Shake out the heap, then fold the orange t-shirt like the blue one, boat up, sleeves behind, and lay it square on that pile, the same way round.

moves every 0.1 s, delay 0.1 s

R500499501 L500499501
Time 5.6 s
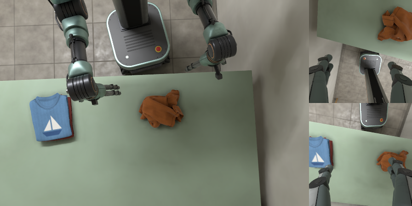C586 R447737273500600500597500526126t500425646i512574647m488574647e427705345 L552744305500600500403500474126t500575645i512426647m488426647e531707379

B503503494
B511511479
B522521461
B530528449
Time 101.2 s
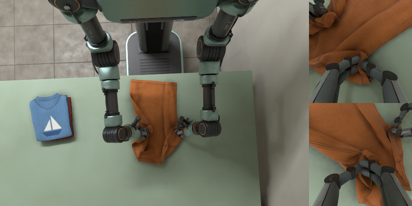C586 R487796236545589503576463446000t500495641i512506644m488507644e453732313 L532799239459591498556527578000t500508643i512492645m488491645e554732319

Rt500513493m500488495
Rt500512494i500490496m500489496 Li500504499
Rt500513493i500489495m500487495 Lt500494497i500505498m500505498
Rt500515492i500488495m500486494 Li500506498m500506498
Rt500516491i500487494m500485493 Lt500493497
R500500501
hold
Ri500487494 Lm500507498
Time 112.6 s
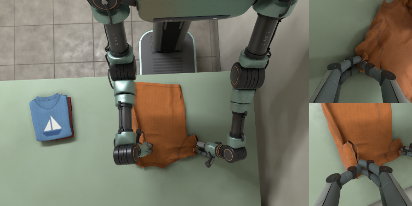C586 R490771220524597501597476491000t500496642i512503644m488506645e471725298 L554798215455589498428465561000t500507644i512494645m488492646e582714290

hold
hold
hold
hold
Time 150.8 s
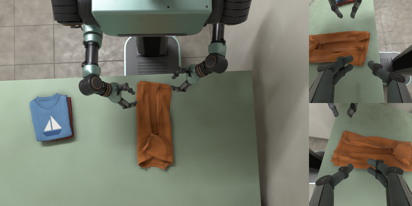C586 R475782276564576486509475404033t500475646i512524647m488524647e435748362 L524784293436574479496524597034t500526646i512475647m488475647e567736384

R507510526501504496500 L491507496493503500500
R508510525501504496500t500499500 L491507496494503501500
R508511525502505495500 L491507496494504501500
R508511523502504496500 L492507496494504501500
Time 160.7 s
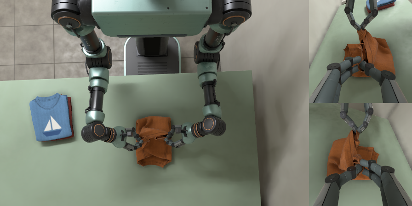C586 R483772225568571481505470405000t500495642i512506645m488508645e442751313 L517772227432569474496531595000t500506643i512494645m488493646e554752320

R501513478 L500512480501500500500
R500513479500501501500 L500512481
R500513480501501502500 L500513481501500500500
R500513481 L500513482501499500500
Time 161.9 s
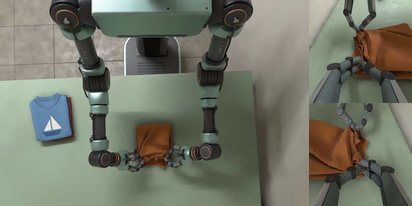C586 R484792199564575483505474404000t500495642i512506645m488508645e443741289 L517791203431569478495526596000t500506643i512494645m488493646e556744296

R500499501 L501499502500499499500
hold
hold
hold
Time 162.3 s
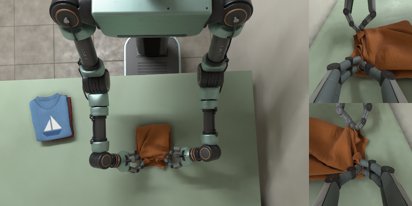C586 R484793198564575483505474404000t500495642i512506645m488508645e443740288 L517792203432570478495526596000t500506643i512494645m488493646e556744295

hold
L499498501
L499498501
hold
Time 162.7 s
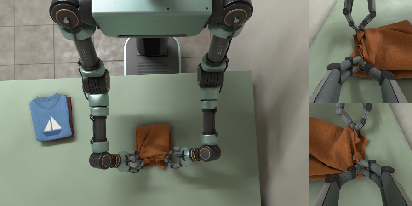C586 R484793198564575483505474404000t500495642i512506645m488508645e443740288 L517792203432570478495526596000t500506643i512494645m488493646e556744295

hold
hold
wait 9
R500501500502500500500 L500501499502500501500
R500504499504500500500t500514492i500487494m500486493 L500503498504500501500t500496498i500503499m500505498
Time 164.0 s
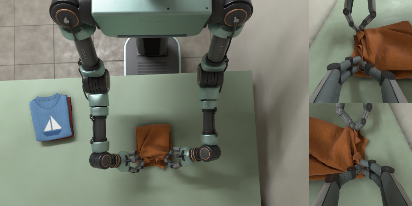C586 R484793198564575483505474404000t500495642i512506645m488508645e443740288 L517792203432570478495526597000t500506643i512494645m488493646e556744295

R500503498504500500500t500509496i500492497m500490496 L500502497503500500500t500502501i500498501m500500499
R500501498t500498501i500501500m500500499 L500500497502500500500t500508502i500493502m500495501
R500499498501500501500t500490503i500508501m500506501 L500499498t500511502i500491501m500492501
R500498498501500501500t500488504i500509502m500507502 L500498498501500500500t500508502i500494501m500494502
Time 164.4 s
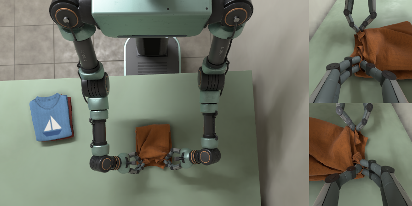C586 R484794197564576487505479402000t500494642i512508645m488509645e443738284 L517793201431570481495521598002t500510644i512490646m488490646e556742292

R500498498502500500500t500487503i500510502m500510502 L500499498t500507501i500493501m500493501
R500499498t500493501i500506501m500506501 L501499497502500500500t500504500i500496500
R499499498501500500500t500495500i500505500m500505500 L501499497t500505500i500494500m500494500
R500498497501500500500 L500498497501500500500t500503500i500497500m500497500
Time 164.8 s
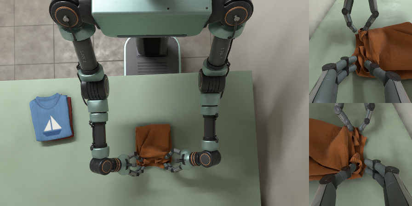C586 R484794196564576488505481402020t500481646i512518647m488518647e443736282 L517793199431570483495519598018t500518646i512483647m488483647e556740289

R500498498502500500500t500496500i500505500m500505500 L500498498501500500500t500505500i500495500m500495500
R500498498 L501497497501500499500
R499497497t500495500i500505500m500505500 L501497497t500505500i500495500m500495500
R499496497500500501500 L501496497
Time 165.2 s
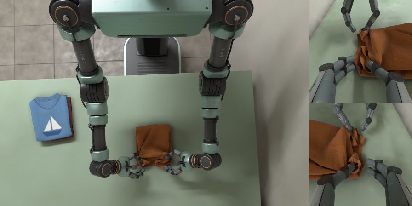C586 R484794194564576490505483402029t500477646i512522647m488523647e443733279 L518793198431571484495517598028t500523646i512478647m488478647e557738287

R499494497t500496500i500504500m500504500 L501494496t500504500i500496500m500496500
R500492497t500497500i500503500 L501492495500500499500t500503500i500497500
R500491497500500501500t500496500i500504500m500504500 L501491496t500504500i500496500m500496500
R499490498 L500491498
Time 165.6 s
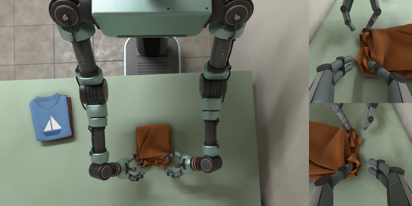C586 R484792192563577490505483402038t500472646i512527647m488527647e443732277 L518791196432572484495517598037t500528646i512474647m488474647e557736284

R499489500t500497500i500503500m500503500 L501489500501500499500t500503500i500496500m500496500
R498488502501500500500t500497500i500503500m500503500 L501487501t500503500
R497486504502500500500 L502485502501500499500t500503500i500497500m500497500
R496483504t500497500i500503500m500503500 L503484503502500499500t500503500i500497500m500497500
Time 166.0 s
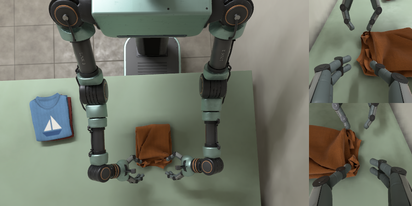C586 R483787192562578491505484401045t500468646i512530647m488530647e443732277 L519787195433572485495516599044t500531646i512470647m488470647e557736284

R497482505501500500500 L503483503
R497482506502500500500 L503482503501500500500
R498488505 L502488503
hold
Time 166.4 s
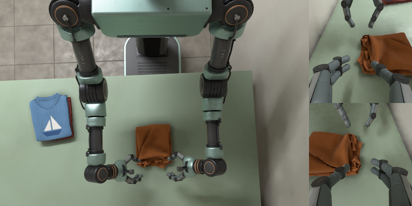C586 R482780193562578492505486401049t500466646i512532647m488532647e442733278 L520780196433573486495514599049t500533646i512468647m488468647e557736284

hold
hold
L500499501
hold
R500498502 L500499502
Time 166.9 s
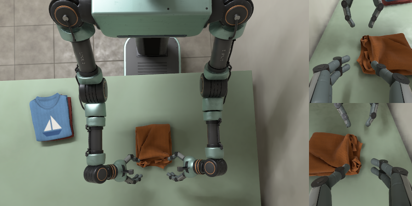C586 R482780194562578493505487401049t500466646i512532647m488532647e442733278 L520780196433573486495514599049t500534646i512467647m488467647e557736284

hold
R500498502 L500499502
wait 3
L500498501
R500498501e500502498 Le500502498
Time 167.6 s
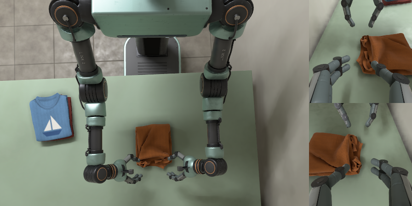C586 R482780194562578493505487401049t500466646i512532647m488532647e442733278 L520780196433573486495514599049t500534646i512467647m488467647e557736284

Re500506498 Le500506498
Re501509498 Le500510498
Re501511497 L500498501e500511497
Re501513497 Le500513497
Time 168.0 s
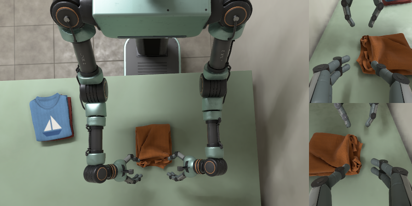C586 R482780194562578493505486401049t500466646i512532647m488532647e442736278 L520780196433573486495514599049t500534646i512467647m488467647e557739284

R500498501e501515497 Le500515496
Re501516496 Le500517496
Re501517496 Le500517495
Re501517495 L500498501e500517495
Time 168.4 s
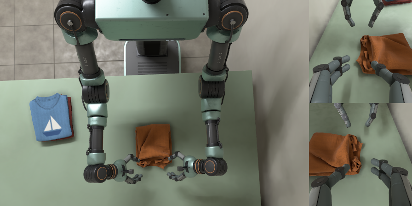C586 R482780194562578493505486401049t500466646i512532647m488532647e442743278 L520780196433573486495514599049t500534646i512467647m488467647e557746284

Re501517495 Le500517495
Re500516495 Le500516494
Re500516494 Le500516494
Re500514494 Le500515494
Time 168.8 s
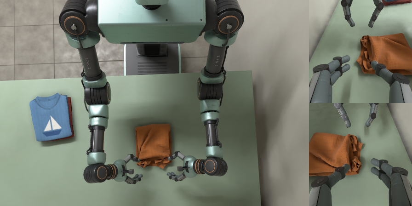C586 R482780194562578493505486401049t500466646i512532647m488532647e442751276 L520779196433573486495514599049t500534646i512467647m488467647e557754282

Re501513494 Le500513494
R500499501e500511495 Le500511494
Re500509496 L500499501e500509495
Re500507496 Le500507496
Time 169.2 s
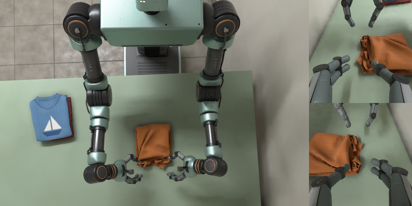C586 R482780194562578493505486401049t500466646i512532647m488532647e442757275 L520779196433573486495514599049t500534646i512467647m488467647e557761281

R500500501 L500500501
Re500502498 Le500502497
hold
hold
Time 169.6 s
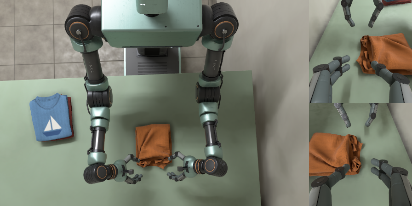C586 R482780194562578493505486401049t500466646i512532647m488532647e442759274 L520780196433573486495514599049t500534646i512467647m488467647e557763280

hold
hold
R501503503504500500500t500499500i500501500m500501500 L499503503504500499500t500501500i500499500m500499500
R501506504507500501500t500498500i500502500m500502500 L498507504508500499500t500502500i500498500m500498500
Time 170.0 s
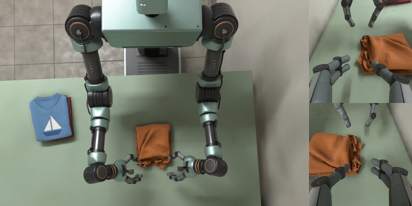C586 R482780194562578493505486401049t500466646i512532647m488532647e442760274 L520780196433573486495514599049t500534646i512467647m488467647e557763280

R501507504509500501500 L498508504510500499500
R501508503509500500500t500498500i500502500m500502500 L499508503510499499500t500502500i500498500m500498500
R502508503509500500500 L499508503509500499500
R501508503509500501500t500498500i500502500m500502500 L498509504509500499500t500502500i500498500m500498500
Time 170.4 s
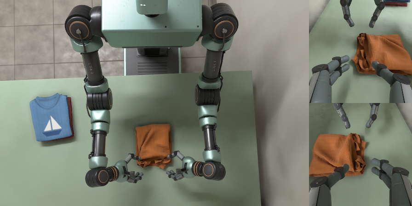C586 R482784195562579504505500400053t500464646i512534647m488534647e443757271 L519784198434575497495499600053t500536646i512466647m488466647e557761277

R501508503509500501500t500499500 L498508503509500499500
R501508503509500501500 L499508502509500499500
R501508502508500500500 L499508501508500499500
R501508501506500500500 L498509502507500499500
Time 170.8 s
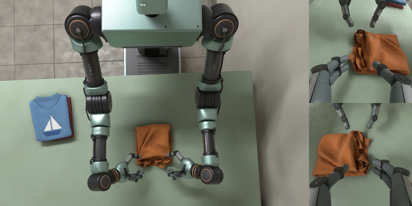C586 R483788196561578515505514401055t500463645i512536647m488536647e443752268 L519788199435576508495486599055t500537646i512464647m488464647e556757274

R501509501505501500500 L498509502506500500500
R501509502505500501500 L499509502505500500500
R501509502506500501500 L500508501505500499500
R501509501506500500500 L499509501506500499500
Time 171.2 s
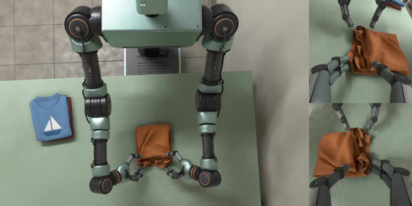C586 R483792196560577521505523403055t500463645i512536647m488536647e443748265 L518792199435575515495477597055t500537646i512464647m488464647e556753271

R500509501505500500500 L498509501506500500500
R500508502505500500500 L499509501505500500500
R500505503
L500501502501500499500
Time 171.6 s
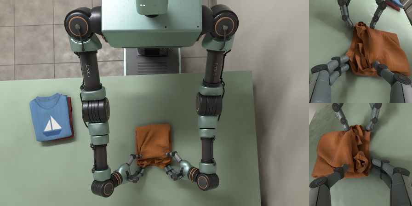C586 R484796196560575527505530405055t500463645i512536647m488536647e443739260 L518796199436574520495470595055t500537646i512464647m488465647e556748267

Rm500501500 Lm500499500
hold
Rt500501500i500499500m500499500 Lm500501500
R500501504501500501500t500505500i500496500m500497500 L500502504501500499500t500494499i500505499m500504499
R500501505501500502500t500510498i500492499m500493499 L500502505501500498500t500487498i500509499m500509499
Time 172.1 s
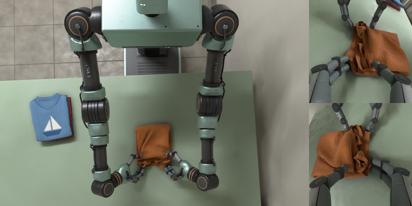C586 R484796196560575527505530405054t500464645i512535647m488535646e443738259 L518796199436574521495469595055t500537646i512464647m488465646e555747266

R500501506502500502500t500518496i500486497m500486498 L500502505501501498500t500479495i500516497m500516497
R500501506t500519495i500485497m500485497 L500501505501501498500t500475492i500520495m500520495
R500499505501499502500t500513497i500488498m500488498 L500499504501501498500t500483495i500515497m500515497
R500499505t500505499i500494499m500494499 L500499504501500498500t500494499i500508499m500507499
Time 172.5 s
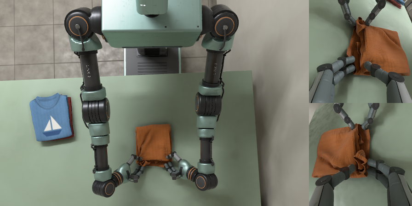C586 R484797197558576529505532405021t500483642i512521644m488521644e444738259 L518797200439576523495468595013t500513640i512482643m488483643e555748267

R501498505500500502500t500498502i500500501m500500501 L500499504501501498500t500504503i500499502m500499502
R500500506501500502500t500492503i500505502m500505502 L500500504501501497500t500511505i500493503m500492503
R500500505t500490504i500507503m500507503 L500499504501501497500t500515505i500489503m500489503
R500499504501499501500t500494503i500504502m500504502 L499499504t500510504i500493503m500493503
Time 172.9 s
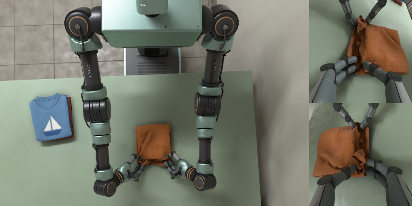C586 R484797198556577530504533406023t500480643i512521645m488521645e444739260 L518797201442577525495466594017t500516643i512482645m488482645e554747267

R501499505i500501501 L499500504501501498500i500497501
R501500505501499502500t500502500i500498500m500499501 Lt500499501i500501500m500501501
R500501505t500508497i500493498m500495499 L500501504t500492498i500506498m500504499
R500501506t500516494i500487496m500489497 L500502505500500499500t500484494i500513496m500511497
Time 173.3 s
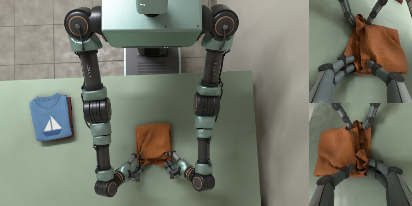C586 R484797199554578531505534406028t500477645i512522647m488521646e445738259 L518797201444578526495466594027t500523645i512478646m488479646e553747266

R500501506t500523490i500482493m500483494 L500501505t500477490i500519494m500517494
R500500506t500517493i500486495 L499500505t500481491i500516494m500516494
R499499505t500505499i500494499m500494499 L500499504t500492498i500508498m500508498
R499499505t500500501i500498501m500499501 L500500505t500501503i500501502m500502501
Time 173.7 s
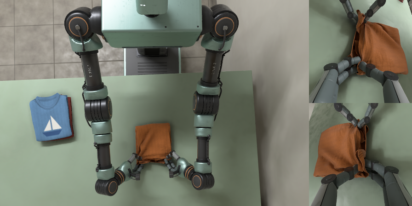C586 R484798200554578531505534406003t500491640i512511643m488511643e445741261 L517798203444579526495466594000t500505639i512492642m488490643e552749268

R499499504t500501501m500498501 L500500504t500503503i500499502m500500501
R500500505t500503500i500497500m500497500 L500500504t500501501i500501500m500503500
Rt500504499i500496499m500496499 L500500504t500499501i500502500
R500500504t500505499i500495499m500495499 Lt500498500i500503500m500503500
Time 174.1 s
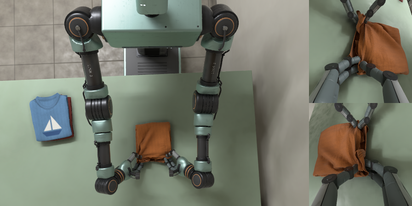C586 R484798201554578531505534406004t500490642i512511645m488512645e445743262 L517798204444579526495466594000t500507641i512492644m488491644e552751269

R500499504 L500500503t500497499i500503499m500504499
L500500503t500495498i500505498m500505498
R500500503t500508497i500492497m500492497 Lt500493498i500506498m500507498
Rt500506498i500494498m500494498 Lt500492497i500507498m500508498
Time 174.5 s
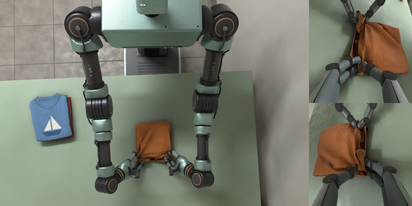C586 R484798202554578531505534406003t500491643i512511645m488511645e445745263 L517798204444579526495466594000t500506642i512493644m488492644e552752269

Rt500507497i500493497m500493497 Lt500489495i500510496m500510496
Rt500510496i500491497m500491497 L500500502t500485492i500513494m500513494
Rt500512495i500489496m500489496 Lt500482490i500515493m500515493
Rt500515493i500487495m500487495
Rt500517491i500485493m500485493 Lm500516493
Rt500519489i500483492m500483492
hold
Li500515493
hold
hold
Lt500482490
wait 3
Lm500516492
hold
hold
R500496503498500499500 L500496503499500501500
R500492504496501499500 L500492504497500501500
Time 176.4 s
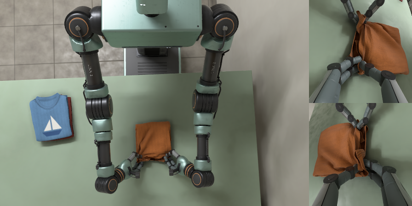C586 R484798202554578531505534406002t500491643i512510645m488510645e445745263 L517798205444579526495466594000t500505643i512494645m488493645e552752270

R500489505496501499500t500519490 L500489504496499501500t500484491i500513493m500514493
R500487505496500499500t500517491i500485493m500485493 L500488505496499502500t500490495i500509496m500510496
R500487504496500499500t500511495i500490496m500490496 L500487505496499502500t500495498i500505498m500506498
R500488504496500499500t500506498i500493498m500494498 L500488505496500501500
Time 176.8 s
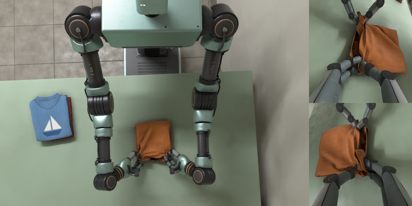C586 R484795203555579527505530405002t500491643i512510645m488510645e445751267 L517795205443579522495470595000t500505643i512494645m488493645e552756273

R500488505495500499500 L500488504495500501500
R499488506494500498500t500507497 L500488505494500502500
R499488506493500497500m500493497 L500487506493500502500t500494497m500507497
R500488506493500498500t500508497 L500487507493500502500
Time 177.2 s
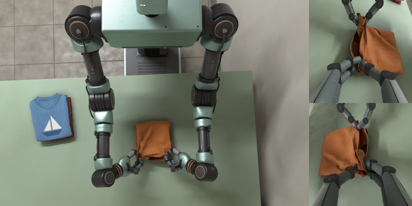C586 R483790204557580521505522402003t500491644i512510646m488511646e445756271 L517790207441579515495477597000t500506643i512494645m488492646e552760277

R500487507494500498500 L500488507493500502500
R500486507493500498500 L500487507493500502500
R499487507493500498500i500492497m500492497 L500487507493500502500
R500487508493500497500 L499486508493500502500
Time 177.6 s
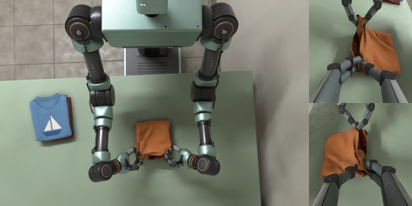C586 R483785206559579512505511401003t500491644i512511646m488511646e445761276 L517785209439579507495488599000t500506643i512494645m488493646e553764281

R500486508493500497500 L500486508493500502500
R500487508494500498500 L500487508493500501500
R500492506496500499500 L500492505
R500497503 L499497502499500501500
